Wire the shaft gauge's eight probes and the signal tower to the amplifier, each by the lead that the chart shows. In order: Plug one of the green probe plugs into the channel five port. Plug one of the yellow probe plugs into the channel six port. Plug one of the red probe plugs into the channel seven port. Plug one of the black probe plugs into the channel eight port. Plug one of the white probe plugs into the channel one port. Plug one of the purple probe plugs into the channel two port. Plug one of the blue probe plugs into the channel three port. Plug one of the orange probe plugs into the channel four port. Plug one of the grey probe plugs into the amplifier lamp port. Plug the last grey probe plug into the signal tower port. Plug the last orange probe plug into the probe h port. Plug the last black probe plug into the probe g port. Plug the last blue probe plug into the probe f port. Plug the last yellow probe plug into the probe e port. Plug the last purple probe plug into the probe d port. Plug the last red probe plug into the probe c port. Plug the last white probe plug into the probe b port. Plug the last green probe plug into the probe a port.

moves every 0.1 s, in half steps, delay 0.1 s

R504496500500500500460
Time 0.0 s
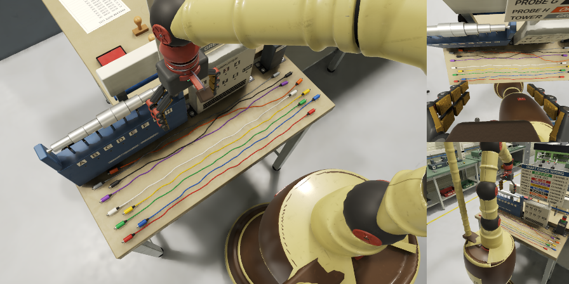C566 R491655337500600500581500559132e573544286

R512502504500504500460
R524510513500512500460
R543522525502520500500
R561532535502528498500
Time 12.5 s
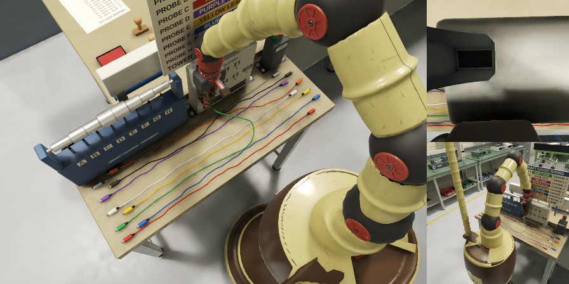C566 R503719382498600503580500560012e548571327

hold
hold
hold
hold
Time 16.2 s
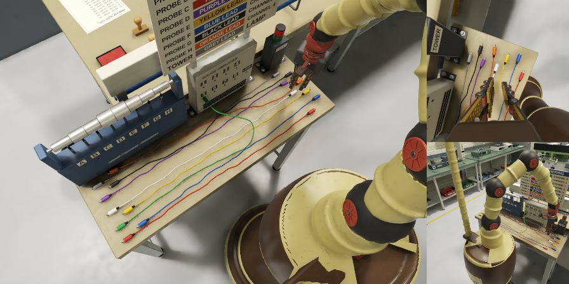C566 R584717401502600505583501444019e588565333

R547540527500536498500
R532542519502534498500
R516536508502524498500
R504524502502514498500
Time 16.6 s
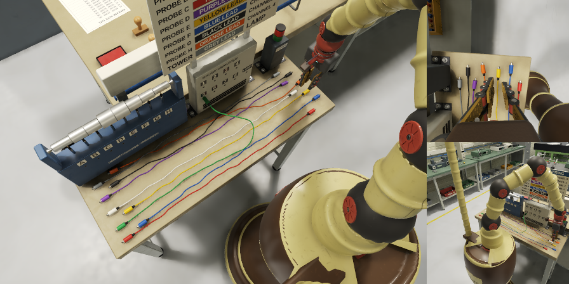C566 R596726407504600504564500424019e592572342

R500510500
R498502498502502500500
hold
hold
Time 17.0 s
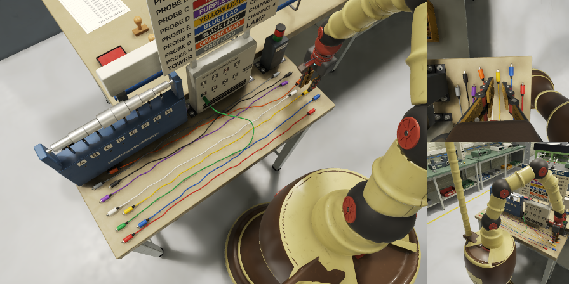C566 R596730408505600504559501419019e592575345

hold
hold
hold
R498496496
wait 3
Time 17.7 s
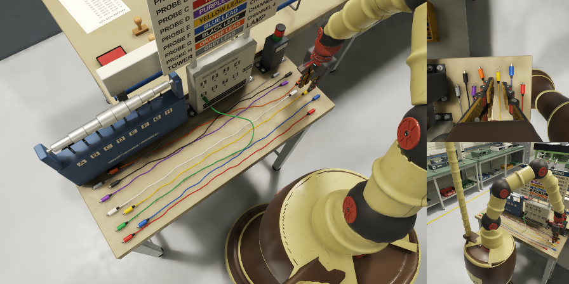C566 R596730407505600504559501419019e592575345

R504504498
R508514500
R510524502
R508528502500502500500
R506528500
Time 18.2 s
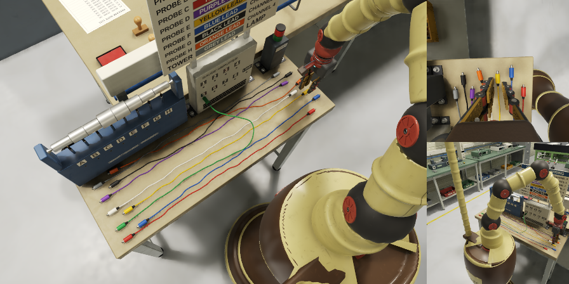C566 R597733408505600504559501419019e593577347

R502528498
R498522496
R494514494
R492506492
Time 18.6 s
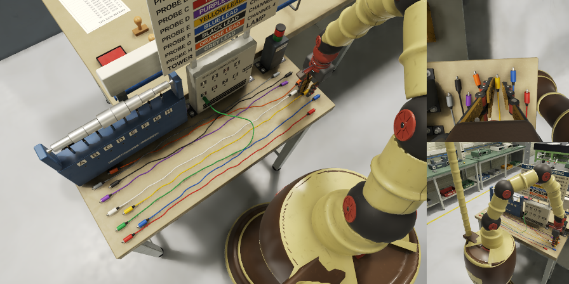C566 R598740408505600504558500419019e593582351

R492500492
hold
hold
R500498498500500500481
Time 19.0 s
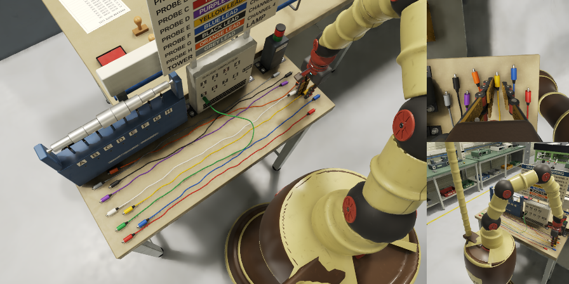C566 R597741407505600504558500419019e593582351

hold
hold
hold
hold
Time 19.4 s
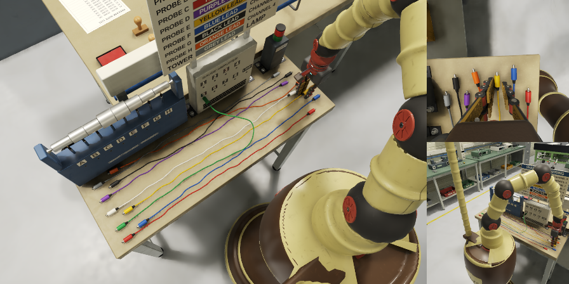C566 R597741407505600504558500419019e593582351

hold
hold
hold
hold
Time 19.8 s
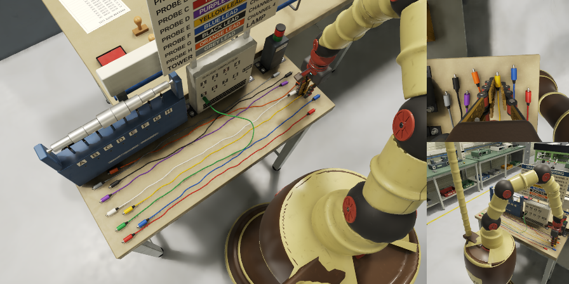C566 R597742407505600504558500419013e593582351

hold
hold
hold
R498480498500498500500
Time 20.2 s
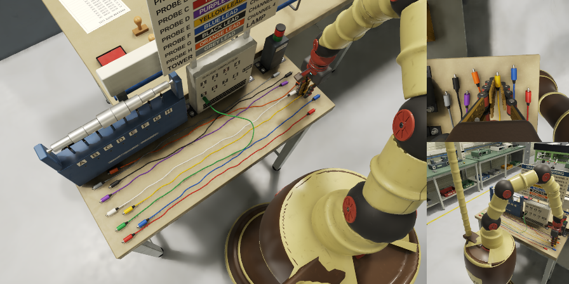C566 R597742407505600504558500419012e593582351

R496462496500494500500
R490442492500482500500
R484428488500472500500
R478416488500466500500
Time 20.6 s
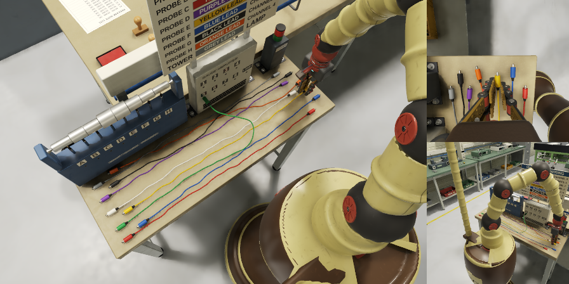C566 R596735407505600505564501423012e592577347

R470414485498462500500
R462418483498462500500
R456420479498462500500
R449424477498462500500
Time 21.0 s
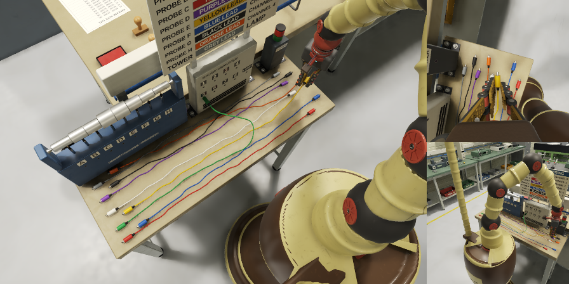C566 R589717404504600506582501443012e589566335

R443430475498462500500
R435438473500460500500
R429448468500460502500
R423458466498462502500
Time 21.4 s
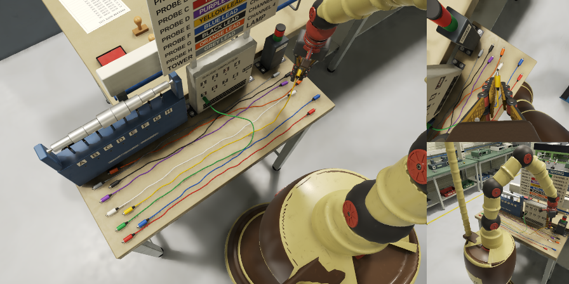C566 R577702399503600507595500469012e585557322

R419468468498462500500
R417478468498462500500
R415488466498462502500
R415498468500460502500
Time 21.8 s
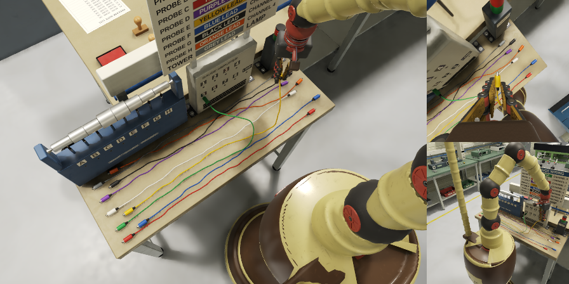C566 R560695392501600507600499498012e580554315

R415506470500460502500
R415516472498462502500
R415522474498462502500
R418532478500462502500
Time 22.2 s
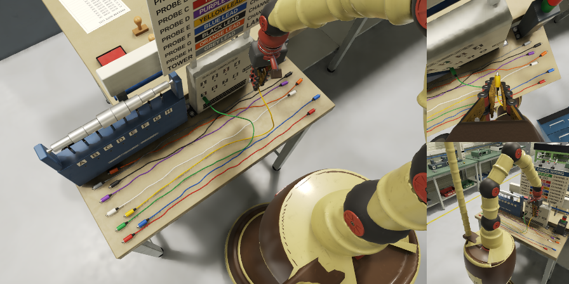C566 R541697386499600507596499527012e573554313

R422540482500462504500
R428552488500464504500
R438560495500468502500
R454560503500480502500
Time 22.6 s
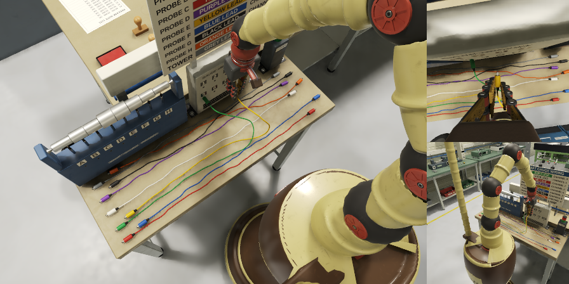C566 R524706382497600506585499552012e564559318

R470554507500492502500
R484540508
R494526506
R500512502
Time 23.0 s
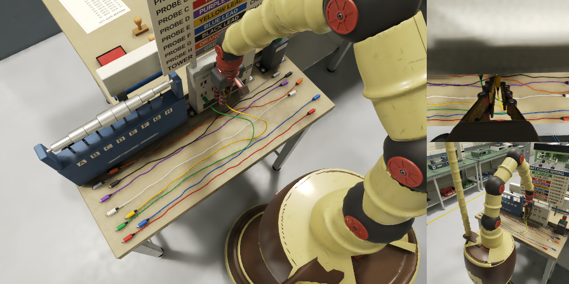C566 R515718384497600505580499560012e556567326

hold
hold
hold
hold
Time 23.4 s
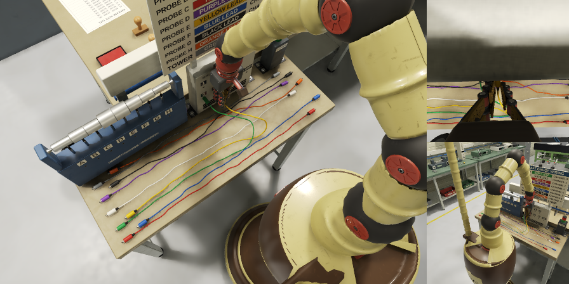C566 R515719384496600506580500560012e555568327

hold
R504498500
R504498502
hold
hold
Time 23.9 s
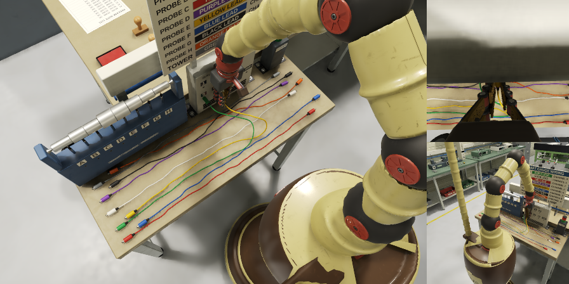C566 R515720384496600506580500560012e555568327

hold
hold
hold
R500496504
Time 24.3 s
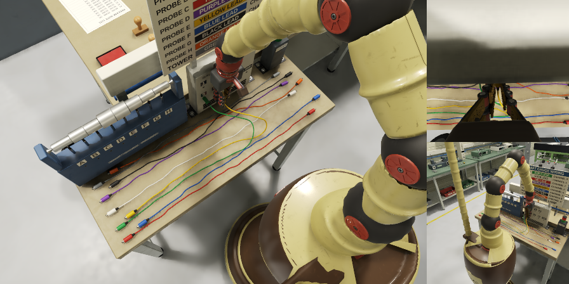C566 R515720385496600506580500560012e555568327

R498494510500500502500
R498496510
R498498508
R496498508
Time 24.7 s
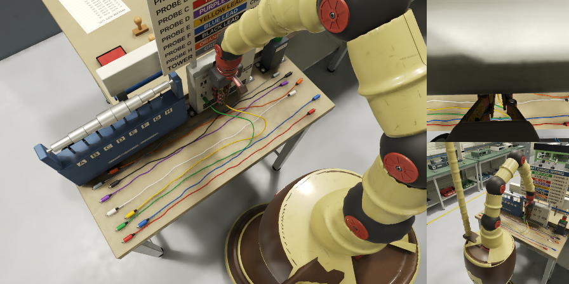C566 R514719386495600505580500560012e555569328

R494496510
R492496512
R492496516
R490496516
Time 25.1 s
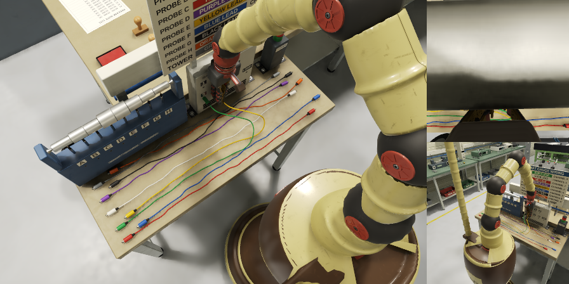C566 R513719388496600505580500560012e554570329

R490496518
hold
hold
R498496506
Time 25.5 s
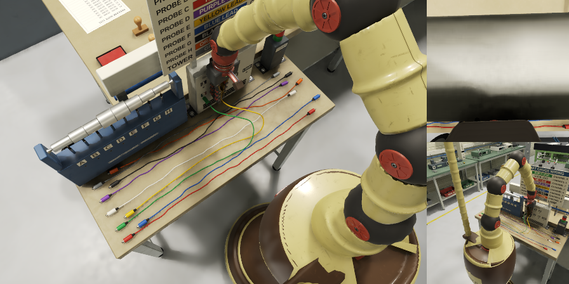C566 R512719389496600504580500560012e553571330

R502496502
R504496498
R506496494
hold
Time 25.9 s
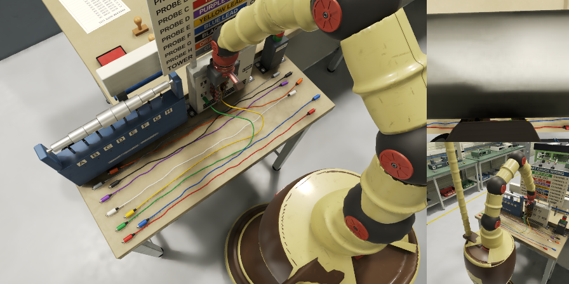C566 R512720389496600505580500560012e554570330

hold
hold
hold
hold
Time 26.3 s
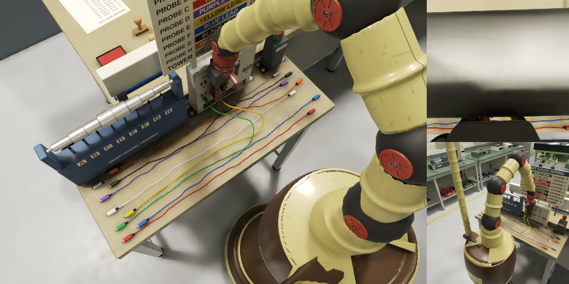C566 R512720389495600506580500560012e554570329

hold
R506496494500500500514
R506496494500500500507
hold
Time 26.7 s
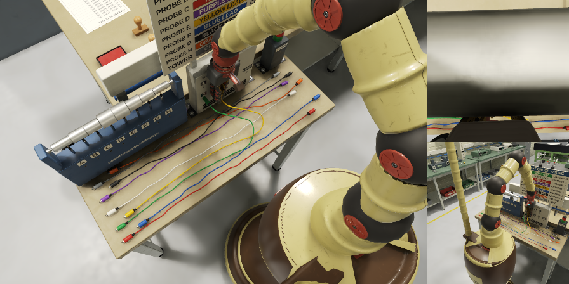C566 R512720389495600506580500560012e554570329

hold
R502496500
R502488500
R506476498
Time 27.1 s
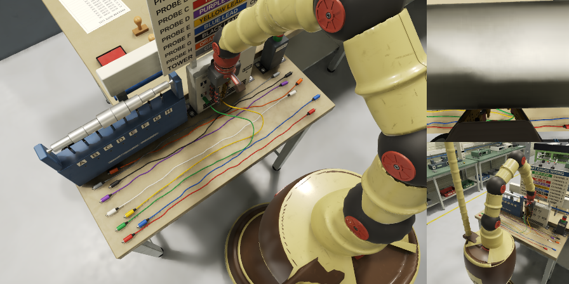C566 R513719388495600506580500560021e554570329

R520462492500504500500
R536454487500510500500
R552458485500520500500
R564472485500530500500
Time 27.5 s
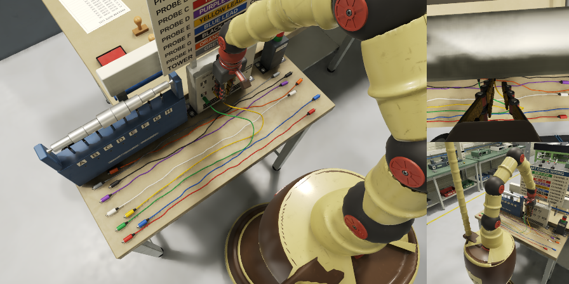C566 R518711386496600506583500556019e559565324

R572486484498534500500
R574492484498536500500
R574496484498536498500
R576500484500536498500
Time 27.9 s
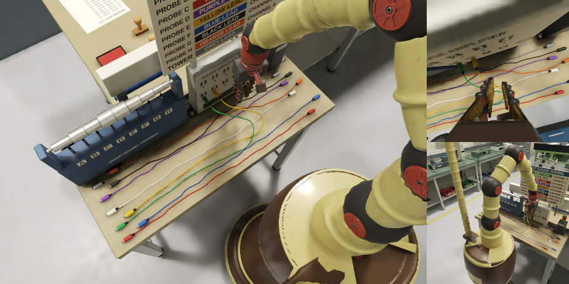C566 R534709383497600507595501532019e567560319

R576504486500536498500
R574504486500536498500
R574504488500536498500
R574506488500536500500
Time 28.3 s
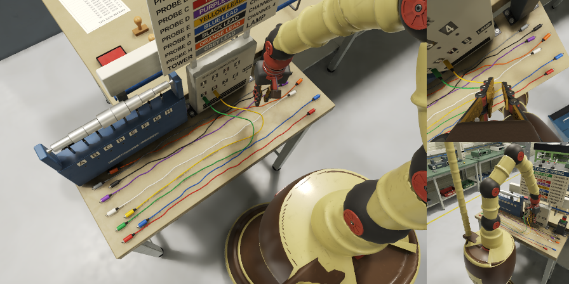C566 R550710380499600507600501505019e574558317

R574508488500536500500
R574508490498536498500
R574510494498534498500
R574510498500534498500
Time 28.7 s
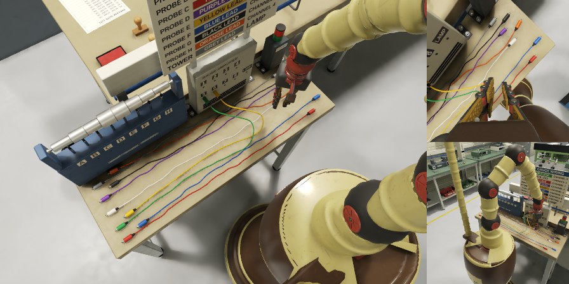C566 R566712378500600506598501478019e580557316

R574512500500536498500
R574512504500536498500
R572516512500536498500
R570520518500536498500
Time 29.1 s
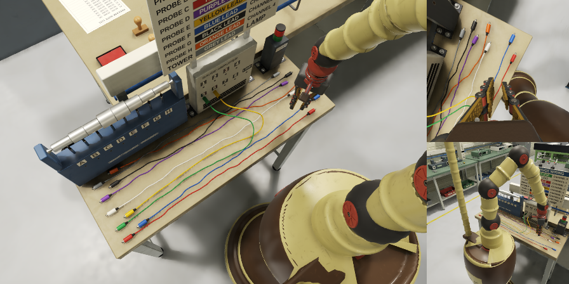C566 R582716379502600506588501452019e586558318

R564528519500536498500
R557534523500536498500
R544540519500534498500
R528540515502532498500
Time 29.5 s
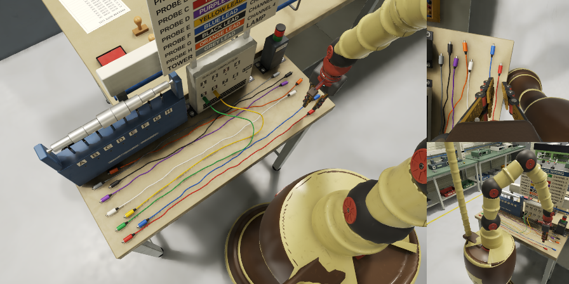C566 R596723384503600504572501430019e592563326

R512534506502524498500
R504522500502514498500
R500510500502506498500
hold
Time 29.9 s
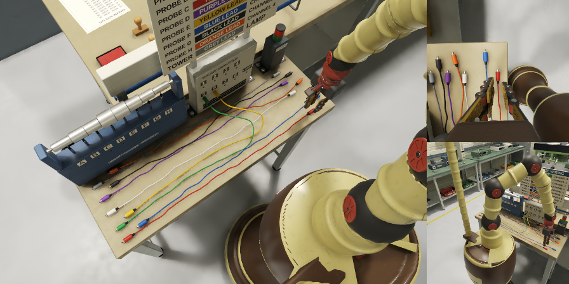C566 R599730385504600504560501420019e594568333

R500498498500500500500
hold
hold
hold
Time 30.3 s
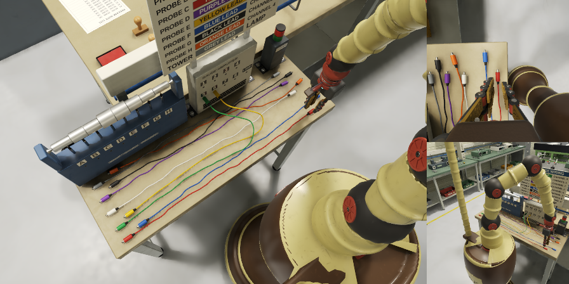C566 R599730385504600504560501420019e594569334

hold
R498496496
R496496496
hold
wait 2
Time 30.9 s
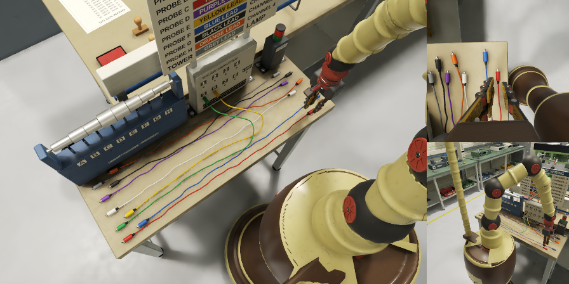C566 R598730385504600504560501420019e594569333

R502508498
R502522496500502500500
R502532496
R502534498
